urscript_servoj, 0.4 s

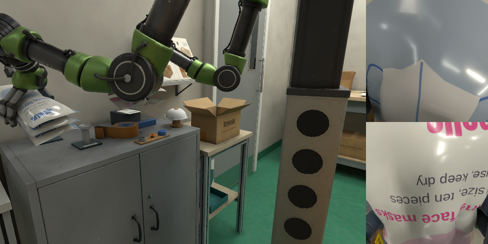R joints -13 8 112 -8 -81 -154, 555 -106 300, 2 17 -99, -98 20 1, 87, tips 0 -53 145, 12 52 146, -12 50 146. L joints 18 21 92 43 -103 88, 623 318 288, 24 4 -97, 14 -99 -1, 96, tips 0 57 145, 12 -55 146, -12 -56 146. Torso joints 784. Base. Camera -79 683 436, 44 -86 -25, -89 -46 -1
servoj([-0.2220, 0.1474, 1.9583, -0.1461, -1.4148, -2.6799]) # right
rq_move(79) # right
set_thumb([0.000, -0.053, 0.145]) # right
set_index([0.012, 0.052, 0.146]) # right
set_middle([-0.012, 0.050, 0.146]) # right
servoj([0.3168, 0.3662, 1.6034, 0.7455, -1.7964, 1.5389]) # left
rq_move(61) # left
set_thumb([0.000, 0.057, 0.145]) # left
set_index([0.012, -0.055, 0.146]) # left
set_middle([-0.012, -0.056, 0.146]) # left
set_torso([0.784])
set_base([0.000, 0.000, 0.0000])

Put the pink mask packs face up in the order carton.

servoj([-0.2217, 0.1470, 1.9596, -0.1458, -1.4153, -2.6799]) # right
rq_move(110) # right
set_thumb([0.000, -0.050, 0.145]) # right
set_index([0.012, 0.048, 0.146]) # right
set_middle([-0.012, 0.049, 0.146]) # right
servoj([0.3165, 0.3661, 1.6049, 0.7452, -1.7976, 1.5401]) # left
rq_move(92) # left
set_thumb([0.000, 0.053, 0.145]) # left
set_index([0.012, -0.052, 0.147]) # left
set_middle([-0.012, -0.052, 0.147]) # left
set_base([-0.041, -0.111, -0.0432])
